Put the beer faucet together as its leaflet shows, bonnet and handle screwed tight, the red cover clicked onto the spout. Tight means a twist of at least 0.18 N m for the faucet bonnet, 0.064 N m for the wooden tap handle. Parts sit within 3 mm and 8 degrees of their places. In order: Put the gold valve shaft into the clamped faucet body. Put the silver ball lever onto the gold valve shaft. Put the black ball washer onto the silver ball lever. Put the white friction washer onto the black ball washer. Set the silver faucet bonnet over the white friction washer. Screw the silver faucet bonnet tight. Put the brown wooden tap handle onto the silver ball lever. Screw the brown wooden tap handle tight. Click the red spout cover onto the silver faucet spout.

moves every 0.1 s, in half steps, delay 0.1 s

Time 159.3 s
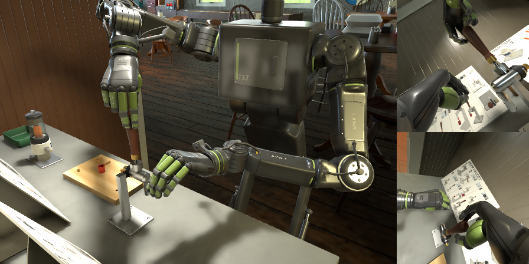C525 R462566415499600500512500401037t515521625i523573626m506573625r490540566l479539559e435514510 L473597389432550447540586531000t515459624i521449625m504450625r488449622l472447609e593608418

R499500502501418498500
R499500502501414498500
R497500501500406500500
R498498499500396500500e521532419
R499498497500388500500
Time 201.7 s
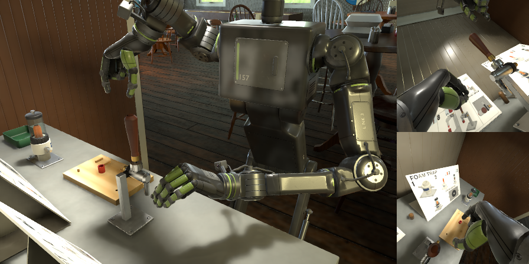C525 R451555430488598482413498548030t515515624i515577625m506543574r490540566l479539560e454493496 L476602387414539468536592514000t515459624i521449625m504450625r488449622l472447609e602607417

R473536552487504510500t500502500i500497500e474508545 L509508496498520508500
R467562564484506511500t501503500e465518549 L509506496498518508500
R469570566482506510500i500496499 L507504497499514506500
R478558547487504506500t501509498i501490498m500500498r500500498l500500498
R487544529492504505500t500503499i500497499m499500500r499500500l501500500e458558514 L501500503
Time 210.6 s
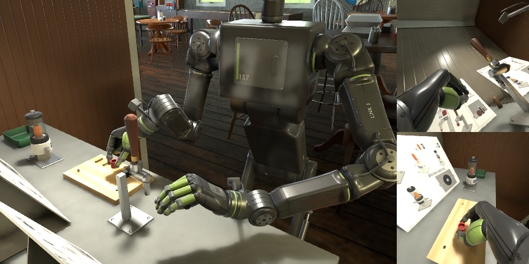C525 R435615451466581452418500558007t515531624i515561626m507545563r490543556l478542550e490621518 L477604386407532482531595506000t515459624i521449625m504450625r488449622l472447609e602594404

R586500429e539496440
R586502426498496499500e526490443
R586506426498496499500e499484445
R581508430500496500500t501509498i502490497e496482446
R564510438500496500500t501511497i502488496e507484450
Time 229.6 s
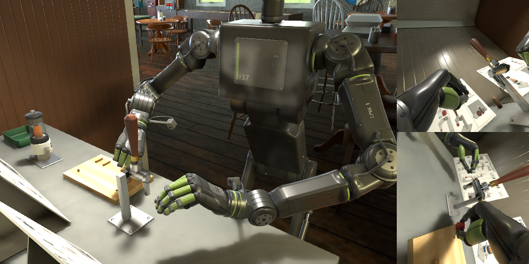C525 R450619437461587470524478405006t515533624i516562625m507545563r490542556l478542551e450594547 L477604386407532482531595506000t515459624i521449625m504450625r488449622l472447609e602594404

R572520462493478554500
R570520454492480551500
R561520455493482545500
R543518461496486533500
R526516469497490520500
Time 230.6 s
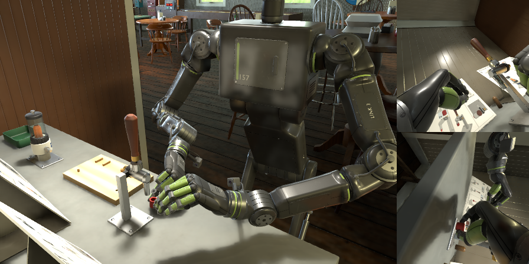C525 R469628420430554452553493415006t515533624i516562625m507545563r490542556l478542551e467612534 L477604386407532482531595506000t515459624i521449625m504450625r488449622l472447609e602594404

hold
Rt503516495r500501500
hold
hold
R502504501t502518494i502481493
R502512501
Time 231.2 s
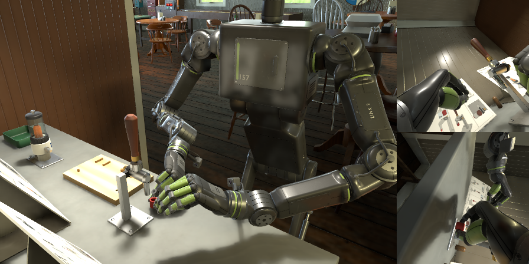C525 R469628420431554452553493415006t517533624i516562625m507545563r490543556l478542551e467612534 L477604386407532482531595506000t515459624i521449625m504450625r488449622l472447609e602594404

R502512501i503481493
R501510503t501518494
R502506501
R500504500t500514496i502485495
Rt500505499i501495499
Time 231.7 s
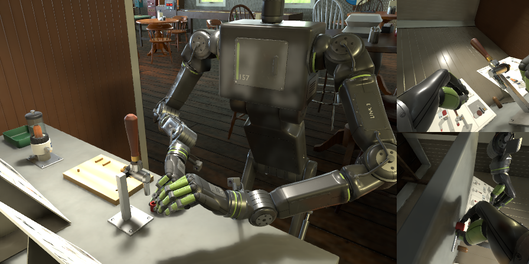C525 R469631420431554452553493415006t517533624i515562625m507545563r490543556l478542551e468612535 L477604386407532482531595506000t515459624i521449625m504450625r488449622l472447609e602594404

Rt501499500i500501500
Rt501497500i500503500
Rt501495500i500505500
Rt500492500i500507500m500498503r500499502l500498504
Rt499494500i500505500m500498507r500498506l500499503
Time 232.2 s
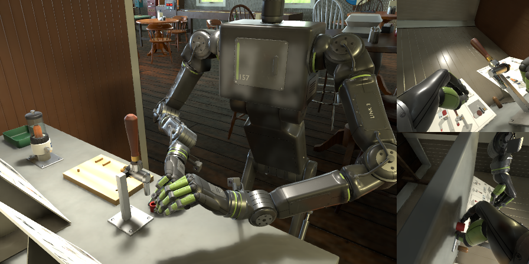C525 R469631420431554452553493415013t517528624i515567625m507545563r490543556l478542551e468612535 L477604386407532482531595506000t515459624i521449625m504450625r488449622l472447609e602594404

Ri500502500m500498507r500499504l501498506
R502496504t499499500m499500506l500500503
R509486512t499500500m499501504r500500502l500500503
R515476521m500500502l500500502
R519474523496504495500m500501502r500500502
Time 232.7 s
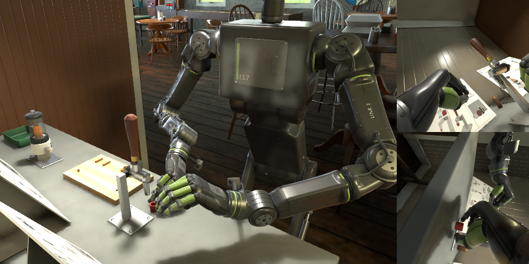C525 R470629421431554452553493415019t516523624i515571626m506543573r490541562l478540557e468612535 L477604386407532482531595506000t515459624i521449625m504450625r488449622l472447609e602594404

R515476521490508489500r500500502
R510478518479516477500r500500502l501500501
R506484518465524465500
R504486517459528456500r500499501
R504486517457532452500r500499501l500499501
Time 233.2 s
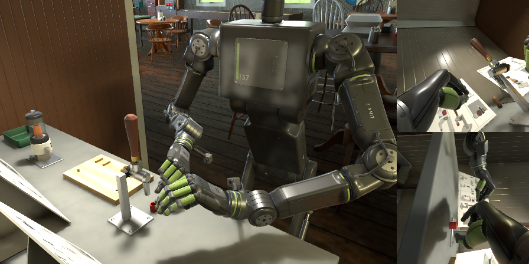C525 R473624426436559450536466413019t515523624i515571626m506544574r490541565l479540559e478616543 L477604386407532482531595506000t515459624i521449625m504450625r488449622l472447609e602594404

R502486515456536449500r500499501
R502490513457536448500e645514505
R500492507460538447500e617504490
R498494503461538448500e594500480
R497494501463538446500e577498474
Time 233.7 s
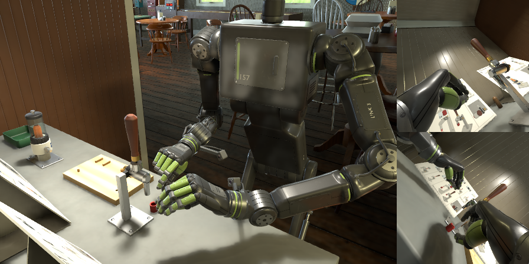C525 R473622429450566444482429432019t515523624i515571626m506544574r490540566l479539560e512620547 L478604386407532482531595506000t515459624i521449625m504450625r488449622l472447609e602594404

R497496501465540446500e553498471
R497496498468540445500e527502467
R495496497467540442500e506506464
R494498494470540442500e489510460
R494500491473540441500e477512453
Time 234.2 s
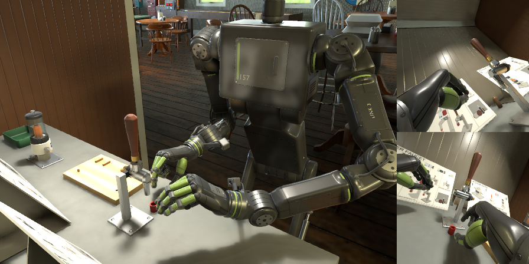C525 R473622428465570438426439472019t515523624i515571626m506544574r490540566l479539560e523621539 L478604386407532482531595506000t515459624i521449625m504450625r488449622l472447609e602594404

R495502490476540440500e470512446
R493504489479540442500e466508441
R493504489481538446500e466506441
R494504491485532451500e466504449
R496502495490522463500e469502462
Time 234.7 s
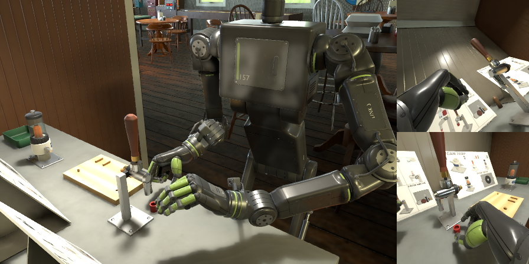C525 R471623424480571432402485513019t515523624i515571626m506544574r490540566l479539560e515623525 L477604386407532482531595506000t515459624i521449625m504450625r488449622l472447609e602594404

R497500498495514478500e474500477
R500498500497508489500
hold
R499498502
hold
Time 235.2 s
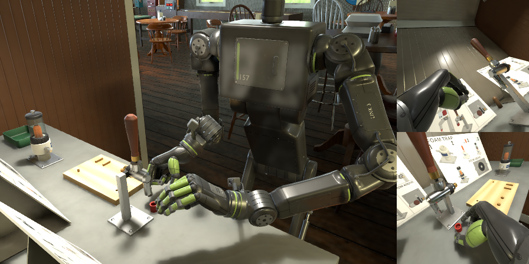C525 R471623423484571431403501523019t515523624i515571626m506544574r490540566l479539560e511623519 L477604386407532482531595506000t515459624i521449625m504450625r488449622l472447609e602594404

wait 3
R501498503
R499500502e490500501
R493508496e473502502
R486516492497500501500e458500503
R486520492e461500502
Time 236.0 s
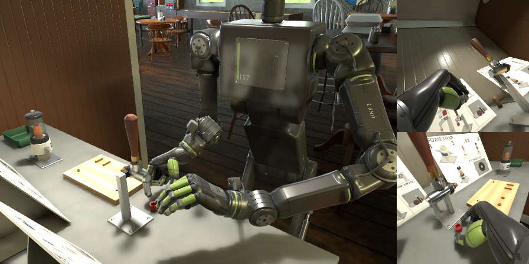C525 R470624423484571431403500523019t515523624i515571626m506544574r490540566l479539560e508623519 L478604386407532482531595506000t515459624i521449625m504450625r488449622l472447609e602594404

R493518493e471500501
R497516493e477500500
R498514496e479498499
R500508500
hold
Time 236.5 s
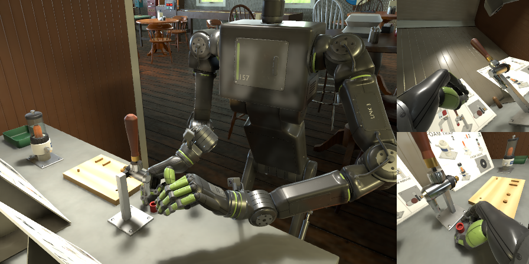C525 R468630420484570431403500523019t515523624i515571626m506544574r490540566l479539560e500623520 L477604386407532482531595506000t515459624i521449625m504450625r488449622l472447609e602595404

hold
Rt500504500i500495500
hold
Rt500504500i500494500
Rt500504500i500494500
Ri500494500
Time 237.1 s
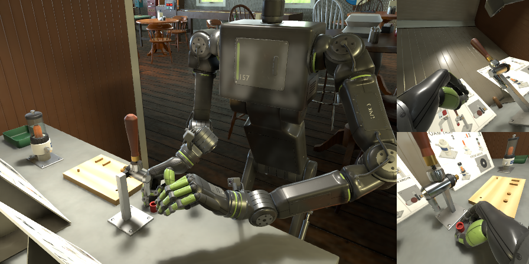C525 R468630420484570431403500523013t516527624i515566626m506544574r490540566l479539560e500623520 L478604386407532482531595506000t515459624i521449625m504450625r488449622l472447609e602594404

Rt499503500i500494500
Ri501496499
Rt501510497i502489496m500500498r500501498l500501498
Rt502518494i503483493m500500497r500500497l501500497
Rt502520493i503482493m500500497r500500497l501500497
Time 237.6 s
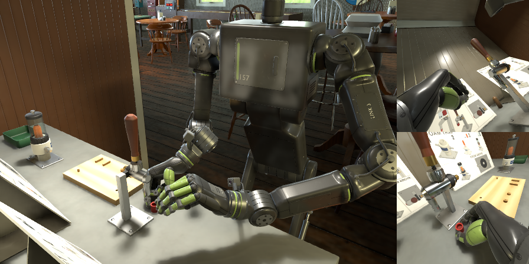C525 R468630420484570430403500523008t515529624i516560626m506544574r490540565l479539559e500623520 L478604386407532482531595506000t515459624i521449625m504450625r488449622l472447609e602594404

Rt502520493i503482493m500500497r500500497l501501497
Rm500500497r500500497l501500497
Rt502519494i502481493m500500497r500500497l500500498
Rm500500497r500500497l500500498
hold
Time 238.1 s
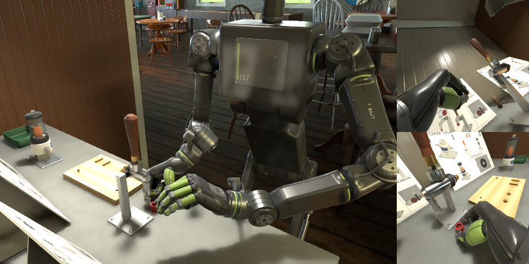C525 R468630420484570431403500523006t515531624i516560625m506544569r491540560l479539555e500623520 L477604386407532482531595506000t515459624i521449625m504450625r488449622l472447609e602594404

Rt501510497i502490497m500500499r500500499
Rt500501500i500500499m500500501r500500501l500500501
Rt500498500i500502500
Rt500496500i499504500
Ri500503500m500500501
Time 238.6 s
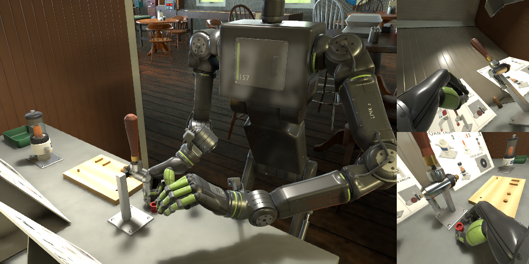C525 R468630420484570430403500523009t515529624i515562625m506544568r491540559l479540554e500623520 L477604386407532482531595506000t515459624i521449625m504450625r488449622l472447609e602594404

hold
Rt500500501i500503500m500500502r500500502l500500502
Rt500501500m500500502r500501503l500499504
R500498500t500501500m500500502r500500504
R500498496m500500502r499501503e485498493
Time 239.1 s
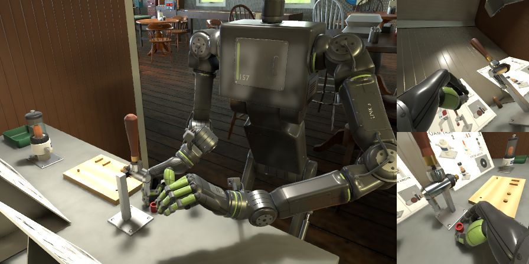C525 R468630420484570431403500523014t515527624i515566625m507544570r491540562l478539557e500623520 L477604386407532482531595506000t515459624i521449625m504450625r488449622l472447609e602594404

Rt500499500m500500502r499500502l500500502e483498494
Rm500500502r500500502
Rm500500502
Rt500505500i500495500r500500501
hold
Rt500505500i500495500
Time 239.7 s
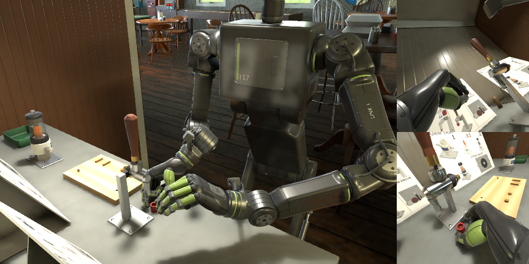C525 R468630419484570430403500523013t515527624i515566626m507544573r490540566l478539560e498623519 L477604386407532482531595506000t515459624i521449625m504450625r488449622l472447609e602595404

Rt499500500i500498500
Rt501512497i502487496m500500499r500500499l501500499
Rt502524491i504475490m500500497r500500497l501500497
Rt504533485i506469484
Ri506470485m500500497r500500497l501500497
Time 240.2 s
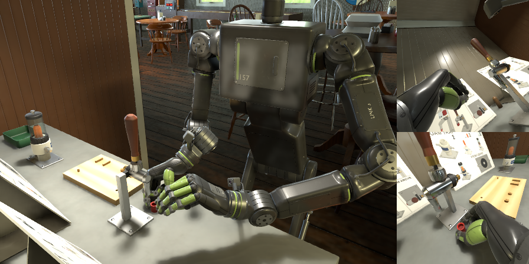C525 R468630419484570430403500523006t515531624i515561625m507544572r490540565l479539558e498623519 L477604386407532482531595506000t515459624i521449625m504450625r488449622l472447609e602595404

Ri506469485m500500497r500500497l501501497
Rm500500497
Rm500500497r500500497l500500498
R502496501i506468484m500500497l500500498
R502486501m500500497r500501497l500500498e481498493
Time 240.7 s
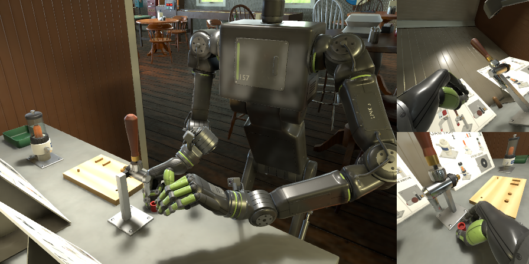C525 R468630419484570430403500523004t515533623i516561625m507544568r490540560l479540554e498623519 L477604386407532482531595506000t515459624i521449625m504450625r488449622l472447609e602595404

R500474500e466494486
R499470494500508500500m500500497l500501499e471492468
R501472487500518500500m500501498r500501499l500501499e486490449
R500472477500530500500e511488429
R501474472502536501500e525484417
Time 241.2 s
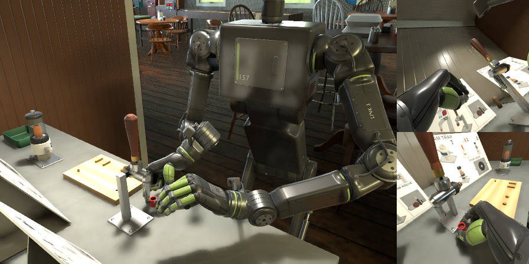C525 R468625418479570432404500529005t515533623i515561625m507545563r490541557l479540552e492621513 L477604386407532482531595506000t515459624i521449625m504450625r488449622l472447609e602595404

R503474472502538501500r499501499l500501499e514478412
R502474473500536500500e497470416
R499478478500526500500e490472435
R498484487500516500500e491478457
R497486493e490486475
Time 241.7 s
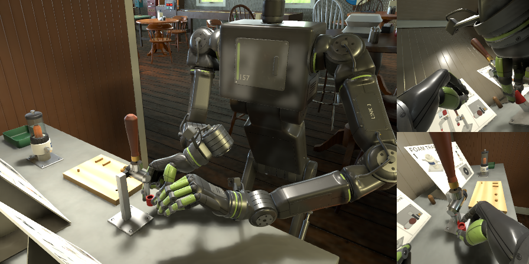C525 R467619410459570442418500558005t515533623i515561625m507545563r490542556l478542551e494615492 L478604386407532482531595506000t515459624i521449625m504450625r488449622l472447609e602595404

R499486494e487488483
R499492497501500498500
hold
R499498502
hold
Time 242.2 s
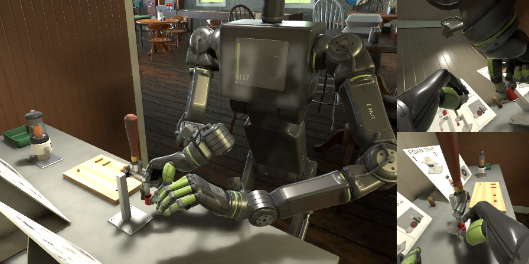C525 R467616409457571444420500561005t515533623i515561625m507545563r490542556l478542551e492613488 L478604386407532482531595506000t515459624i521449625m504450625r488449622l472447609e602594404

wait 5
R498498503
hold
hold
hold
R498496503499500502500e490498501
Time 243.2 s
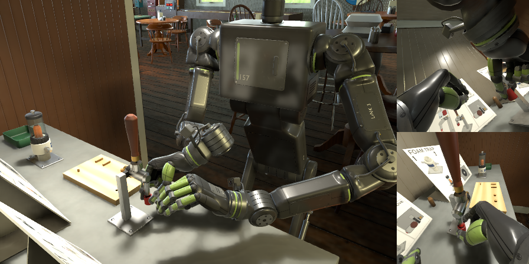C525 R467616409457571444420500560005t515533623i515561625m507545563r490542556l478542551e492613488 L478604386407532482531595506000t515459624i521449625m504450625r488449622l472447609e602594404

R497496505498500503500e486498501
Re488498500
hold
hold
hold
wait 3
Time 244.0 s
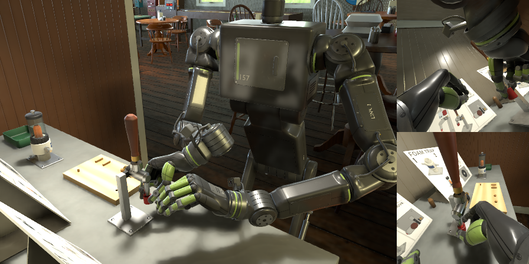C525 R466616409456570443420499560005t515533623i515561625m507545563r490542556l478542551e490613488 L478604386407532482531595506000t515459624i521449625m504450625r488449622l472447609e602595404

R500494500
R500492500501500498500e489492491
R502492501
R501492503
R501492503
R499490502
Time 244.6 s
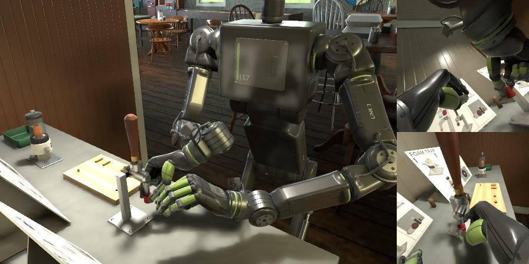C525 R466615409457570444420500560005t515533623i515561625m507545563r490542556l478542551e489611487 L478604386407532482531595506000t515459624i521449625m504450625r488449622l472447609e602595404

hold
hold
hold
hold
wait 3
R501494503e512502500
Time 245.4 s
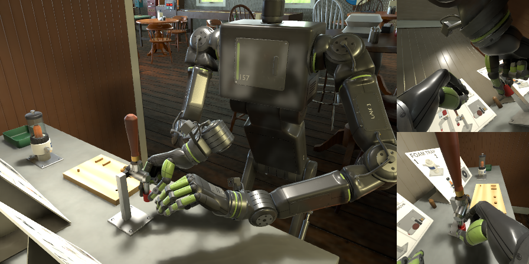C525 R466614409457570444420500560005t515533623i515561625m507545563r490542556l478542551e489611487 L478604386407532482531595506000t515459624i521449625m504450625r488449622l472447609e602595404

R502488504e515504498
R502484504e514502497
R501482506e512500496
R502478504e512500496
R504476505e511500493
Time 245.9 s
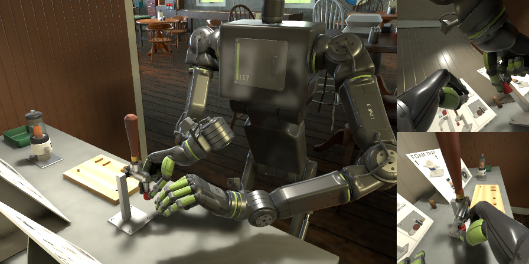C525 R466612409457571444420500560005t514533623i515561625m507545563r490542556l478542551e492612487 L477605386407532482531595506000t515459624i521449625m504450625r488449622l472447609e602595404

R505478508e508498495
Rt507530487r500501500
hold
hold
R504488505
R504494505e490496496
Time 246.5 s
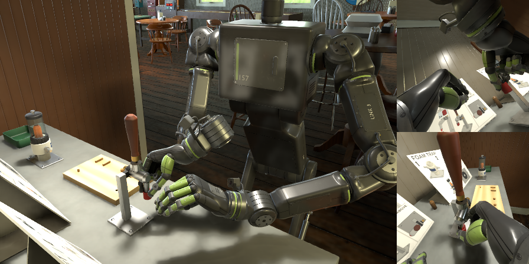C525 R466611409457571444420500560005t514533624i515561625m507545563r490543556l478542551e493612487 L477605386407532482531595506000t515459624i521449625m504450625r488449622l472447609e603595404

R502500504499500502500e485496498
R502504504e487496499
R502508504e488498500
R501510503e491498499
R501510503e496500500
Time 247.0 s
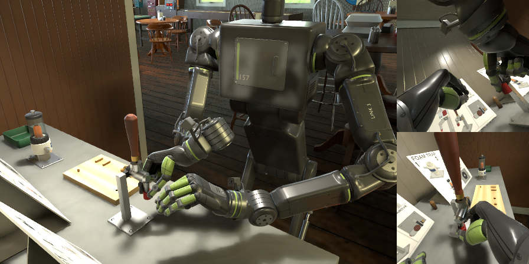C525 R466612409456570443420499560005t516533624i516560625m507545563r490543556l478542551e491612487 L478604386407532482531595506000t515459624i521449625m504450625r488449622l472447609e603594404

Re497500501
hold
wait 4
R503504502
R503500502t502523491i504476489
Rt500508498i501491498
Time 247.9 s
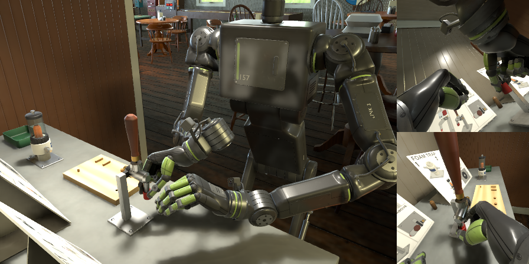C525 R466612409456570443420499561005t517533624i516560625m507545563r490543556l478542551e490611487 L478604386407532482531595506000t515459624i521449625m504450625r488449622l472447609e602595404

R501500503t500499500i499501500
Rt500497500i498503500
Rt500495500i499504500
Rt499490500i499509499m500498503r500498503l500499504
Rt499492500i499509499m500499503r500499503l500499503
